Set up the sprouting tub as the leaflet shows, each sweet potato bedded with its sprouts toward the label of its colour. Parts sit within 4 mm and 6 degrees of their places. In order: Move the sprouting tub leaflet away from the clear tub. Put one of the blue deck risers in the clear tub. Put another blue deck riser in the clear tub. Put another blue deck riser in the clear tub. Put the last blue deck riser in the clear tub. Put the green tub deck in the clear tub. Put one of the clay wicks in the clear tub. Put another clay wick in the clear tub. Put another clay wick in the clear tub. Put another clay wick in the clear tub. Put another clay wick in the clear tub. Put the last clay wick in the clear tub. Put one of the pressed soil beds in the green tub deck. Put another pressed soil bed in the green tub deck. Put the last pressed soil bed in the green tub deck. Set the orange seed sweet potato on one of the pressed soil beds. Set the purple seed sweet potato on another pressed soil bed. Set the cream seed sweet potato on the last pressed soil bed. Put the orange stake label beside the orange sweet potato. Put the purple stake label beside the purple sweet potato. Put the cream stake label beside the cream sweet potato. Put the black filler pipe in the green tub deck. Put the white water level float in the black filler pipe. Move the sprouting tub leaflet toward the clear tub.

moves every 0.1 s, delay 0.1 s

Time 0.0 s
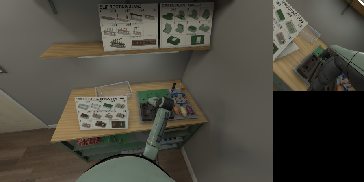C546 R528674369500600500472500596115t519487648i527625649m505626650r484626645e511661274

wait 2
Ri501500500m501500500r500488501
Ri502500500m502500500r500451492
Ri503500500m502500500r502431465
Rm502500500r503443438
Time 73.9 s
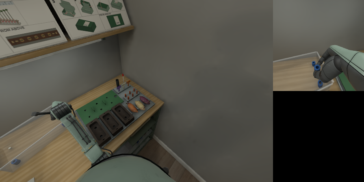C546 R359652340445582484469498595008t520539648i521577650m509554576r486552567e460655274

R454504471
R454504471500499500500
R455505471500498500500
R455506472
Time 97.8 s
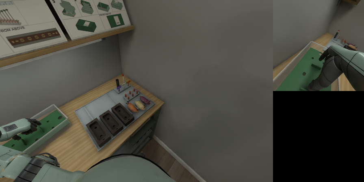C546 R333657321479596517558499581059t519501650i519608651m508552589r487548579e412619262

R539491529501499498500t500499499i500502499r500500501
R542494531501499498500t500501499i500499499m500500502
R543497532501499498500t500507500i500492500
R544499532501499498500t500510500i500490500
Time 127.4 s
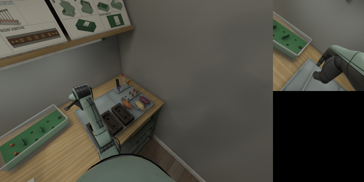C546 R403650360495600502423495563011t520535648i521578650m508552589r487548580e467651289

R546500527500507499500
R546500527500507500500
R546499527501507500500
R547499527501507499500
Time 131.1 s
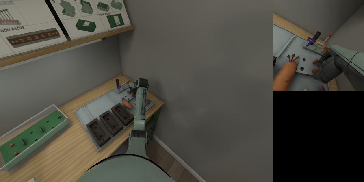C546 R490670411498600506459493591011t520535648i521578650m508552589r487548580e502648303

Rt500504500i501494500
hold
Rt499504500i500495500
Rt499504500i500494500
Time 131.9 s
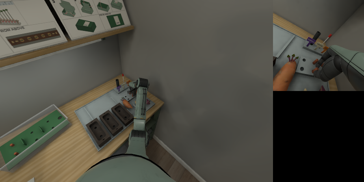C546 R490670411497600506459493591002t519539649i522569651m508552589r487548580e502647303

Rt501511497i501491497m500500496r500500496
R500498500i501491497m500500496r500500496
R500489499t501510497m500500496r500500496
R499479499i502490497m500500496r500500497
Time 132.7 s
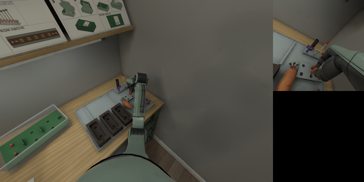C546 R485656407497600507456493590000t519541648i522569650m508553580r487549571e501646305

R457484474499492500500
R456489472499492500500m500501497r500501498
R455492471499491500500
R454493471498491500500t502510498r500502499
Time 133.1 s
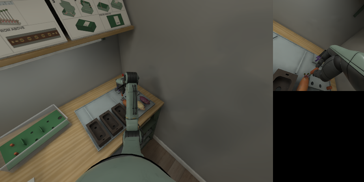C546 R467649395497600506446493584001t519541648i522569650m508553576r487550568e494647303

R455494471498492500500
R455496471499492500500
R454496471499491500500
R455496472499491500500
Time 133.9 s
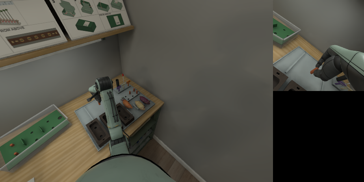C546 R427645369497600504427495568001t520541649i522569650m508554576r487552567e477651295

R456498472500491501500
R456498472499491501500
R456498472499492501500
R455498472500492500500
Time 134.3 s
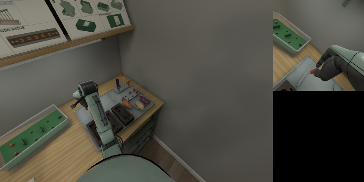C546 R407644357496600503418495557001t520541649i522569650m508554576r487552567e468650291

R455499472500492500500
R455499471500492501500
R456499472500491501500
R456499472500491501500
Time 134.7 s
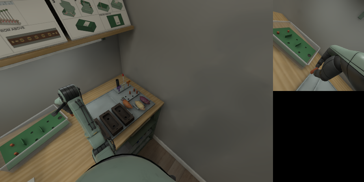C546 R387644344496600503412496547001t520541649i522569650m508554576r487552567e459649287

R457501472500492501500
R458502473500493501500
R458503474500492501500
R458504474500492502500
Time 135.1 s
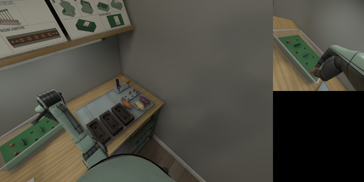C546 R368644331496600502407495535001t520541649i522569650m508554576r487552567e450646283

R458507473500492502500
R457510472500492501500
R458514473500493501500
R462518476500493501500
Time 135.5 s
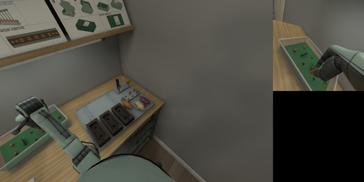C546 R348648319495600501403495524001t520541649i522569650m508554576r487552567e441643279

R472521482500495501500t503510497i501491497
R482522488500497502500
R492518495500498502500
R498513499
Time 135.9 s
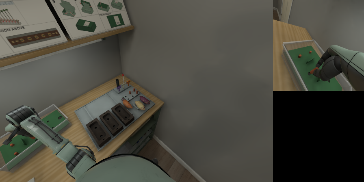C546 R337657312495600501402495517001t521541649i522569650m508554576r487552567e437642275

R501508501
R501504501
hold
hold
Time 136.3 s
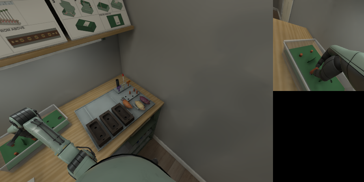C546 R337660312494600501402494516001t521542649i522569650m508554576r487552567e439643274

hold
hold
R500500500
hold
Rt500510497i501490497
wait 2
R500501500500500498500
R499502500501500497500
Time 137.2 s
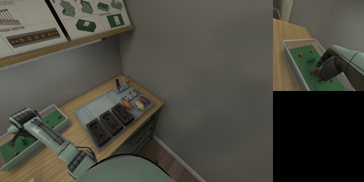C546 R337660312494600501402494516001t520542649i521569650m508554576r487552567e439643274

R498502501501500497500
R499504501501501497500
R500506500
R500507500
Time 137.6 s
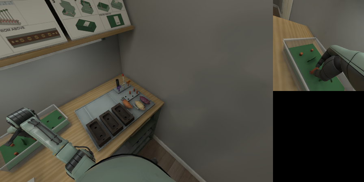C546 R337662312498600502401498517001t520542649i521569650m508554576r487552567e437642274

hold
R500501500
hold
R501500500
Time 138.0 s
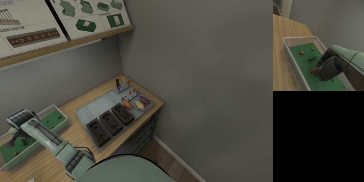C546 R337663312499600502401498517001t520542649i521569650m508554576r487552567e437642273

R501501500
R500508500
R500516500
R500516500
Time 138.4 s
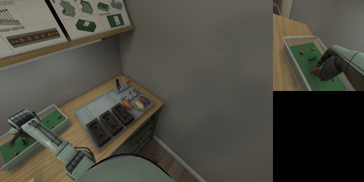C546 R337665312499600502402498517001t520542649i521569650m508554576r487552567e437643273

R500512500t501507498i501492498
Rt500502499i500497499
Rt500499500i500501500
R500500500
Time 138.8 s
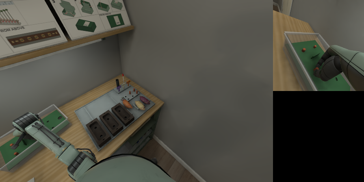C546 R337670312499600502401498517001t520541649i521569651m508554576r487552567e439644272

Ri500501500
Rt500499500i500501500
Rt500497500i499503500
Rt500494500i499506499m500499503r500498503
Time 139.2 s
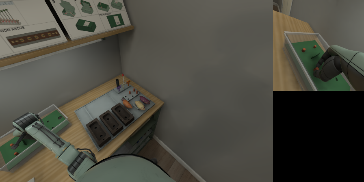C546 R337671312499600502402498517003t520540649i521571651m508554576r487552567e439644272

Rt500496500m500500505r500497507
Rt500499500i500503500m500497507r500497508
R500498500t500500499i500501500m500499508r500499507
R501489500t500499500i500501500m500501505r500500505
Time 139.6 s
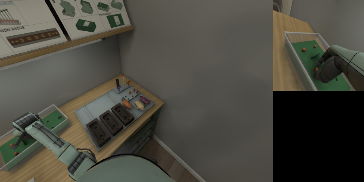C546 R337671312499600502402498517010t519535649i521577650m508552581r487549574e439644272

R503478502m500502504
R513472510500502500500m500500503r500500502
R524471518500505500500m500500503
R535476525500506500500
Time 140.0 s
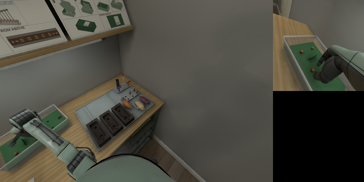C546 R339662314498600503402498518012t519534649i521578650m508553587r487549579e439643274

R541484529500507500500
R544490531499508500500
R544494531499508500500
R544496531500509499500
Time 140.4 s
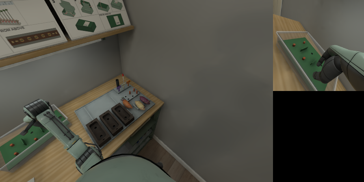C546 R356654326497600503404497529012t519534649i521578650m508553589r487549579e446646279

R544497532500509499500
R544498532500508500500
R545499532500508500500
R545499532499509499500
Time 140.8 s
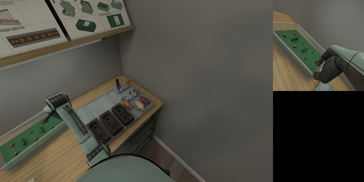C546 R375653340497600503409496541012t519534649i521578650m508553589r487549579e455649283

R544498531499509499500
R544499531500508500500
R544499531501508500500
R544499532500508499500
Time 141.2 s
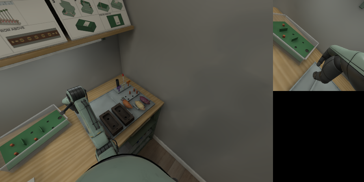C546 R395652354497600503415496553012t519534649i521578650m508553589r487549579e464651287

R544499532500508499500
R544499531500509500500
R544499531501509500500
R544499532501509500500
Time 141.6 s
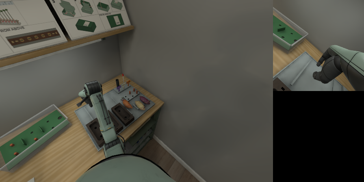C546 R415652368497600503423496563012t519534649i521578650m508553589r487549579e472651292

R544499531500508500500
R544500531500508500500
R544500531501509500500
R544499531501509500500
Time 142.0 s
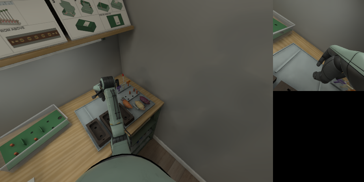C546 R434651383496600503432495573012t519534649i521578650m508553589r487549579e480649298

R544500531501508499500
R544501531500508499500
R544502531500509500500
R544504532501509500500
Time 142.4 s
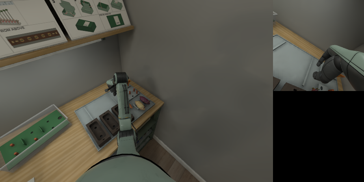C546 R454651397497600504441495581012t519534649i521578650m508553589r487549579e488646304

R544505531501508500500
R542509529501508500500
R539514528502508500500
R530519522501506500500
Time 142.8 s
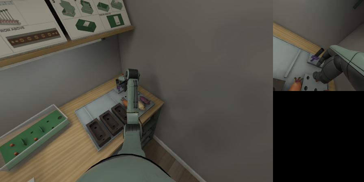C546 R474654411497600504453495588012t519534649i521578650m508553589r487549579e496642310

R520521515501504500500
R510518507
R502513501501501499500
R499508500
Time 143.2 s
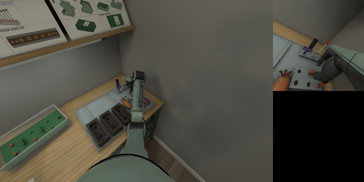C546 R484662418496600505458494591012t519534649i521578650m508553589r487549579e500641311

R499505500
hold
hold
hold
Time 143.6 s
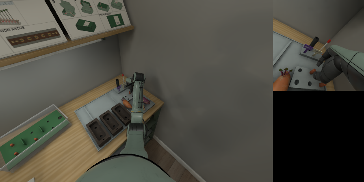C546 R484665418497600505459494591012t519534649i521578650m508553589r487549579e499641310

hold
hold
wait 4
R499506500
R499512499
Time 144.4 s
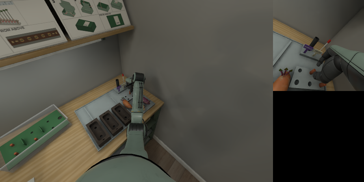C546 R484665418497600505459494591012t519534649i521578650m508553589r487549579e499641310

R499513499501500500500
R500510500
R500505500
hold
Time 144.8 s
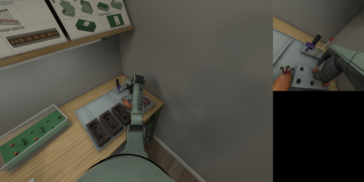C546 R483670418497600506459493591012t519534649i521578650m508553589r487549579e499643308

Rt500502500i500499500
Rt500505500i500495500
Rt500505500
Rt500505500i500495500
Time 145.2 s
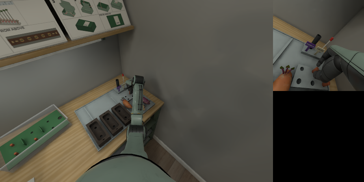C546 R483670418497600506459493591008t519537649i521575650m508553589r487549579e499643308

Rt500505500i501495500
Rt500505500i501495500
Rt500502500
Rt500503499i500496499
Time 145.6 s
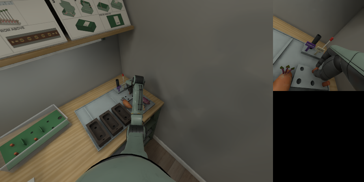C546 R483670418497600506459493591001t519541649i522571651m508553589r487549579e499643308

Rt501507497i501493497m500500497r500500497
Rt501511496i501490496m500500496
R500498500r500500496
R500489500m500500496r500500497
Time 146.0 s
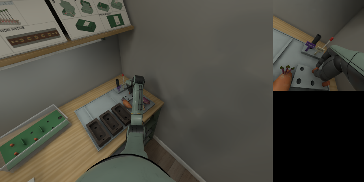C546 R483670418497600506459493591000t520542648i521570650m508553586r487549577e499643308

R498478499m500500496r500500497
R491468495500499500500m500500496r500500497
R482465489499497500500m500500496r500501497
R470469483499495500500m500500496r500501497
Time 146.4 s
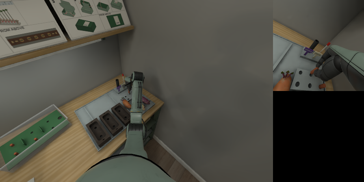C546 R481659417497600506458493590000t519542648i521570650m508553581r487549573e498642310

R461476478500493500500
R455484475500492500500m500501497r500501497
R453489473499492500500
R453492473499491500500
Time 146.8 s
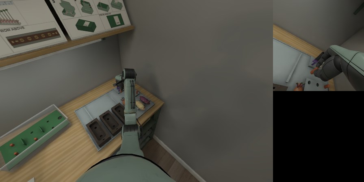C546 R463650407497600507449493586000t519542648i521570650m508554577r487550569e492642309

R453493473499491500500r500501499
R452494473499492501500
R452496473499492501500
R453497473499491500500
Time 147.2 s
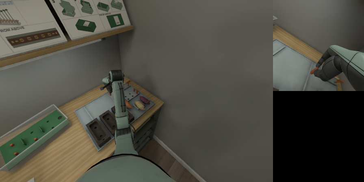C546 R442647394496600506438493578001t519542648i521570650m508554576r487551568e483645305

R454496473499491500500
R453496473500492501500
R453497473500492501500
R454498473499492500500
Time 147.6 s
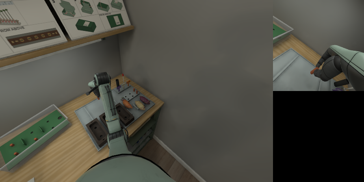C546 R422645382495600505429493570001t519542648i521570650m508554576r487551568e474646301

R454498474499492500500
R453498474500492501500
R453498473500492501500
R453498473500492500500
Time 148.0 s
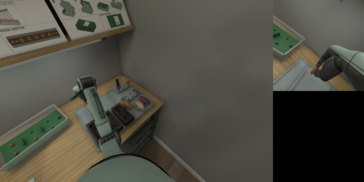C546 R401644370495600504421494561001t519542648i521570650m508554576r487551568e465645298

R454498473500492500500
R454499473499491501500
R453499474499491501500
R454499474500492501500
